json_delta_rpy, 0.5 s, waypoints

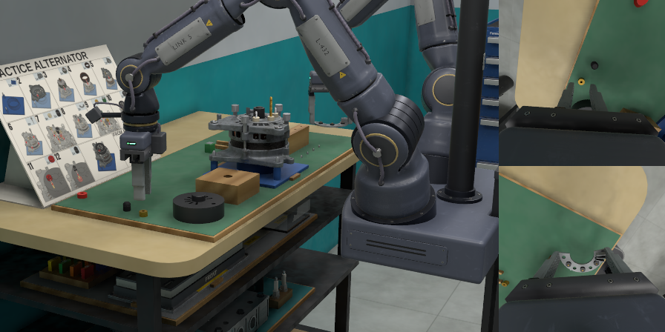R 386 -332 69, 0 0 -100, -86 -50 0, 86. L 479 371 62, 0 0 -100, 31 -95 0, 30. Base. Camera -387 1596 547, 44 -85 -28, -89 -46 1

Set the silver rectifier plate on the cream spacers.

{"right": {"position": {"x": 16.0, "y": 151.1, "z": 93.2}, "rotation": {"roll": 0.3, "pitch": 0.1, "yaw": 32.2}, "grip": 0.69}, "left": {"position": {"x": 0.2, "y": 0.1, "z": -0.1}}, "base": {"forward": 0.0, "left": 0.1, "turn_left": 0.0}}
